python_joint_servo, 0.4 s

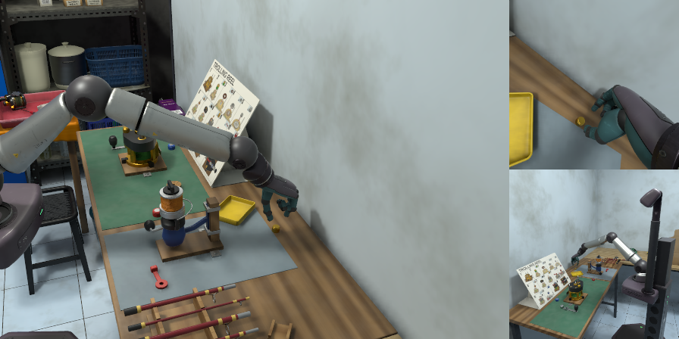R joints 1 55 1 57 22 35 -36, 774 51 55, 0 0 -100, 93 36 0, 18, tips 15 24 124, 16 70 125, 6 43 74, -10 40 66, -21 39 59. Torso joints 575. Base. Camera 639 -1053 794, 5 88 -48, 100 -5 3
arm.servo_j([0.011, 0.952, 0.009, 0.995, 0.380, 0.614, -0.628])
arm.gripper.move(0.018)
arm.move_thumb(0.015, 0.024, 0.124)
arm.move_index(0.016, 0.070, 0.125)
arm.move_middle(0.006, 0.043, 0.074)
arm.move_ring(-0.010, 0.040, 0.066)
arm.move_little(-0.021, 0.039, 0.059)
torso.move(0.575)
base.move(0.000, 0.000, 0.000)

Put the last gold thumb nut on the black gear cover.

arm.servo_j([0.013, 0.962, 0.021, 1.025, 0.385, 0.574, -0.643])
arm.move_index(0.015, 0.070, 0.125)
arm.move_middle(0.006, 0.043, 0.075)
arm.move_ring(-0.010, 0.041, 0.065)
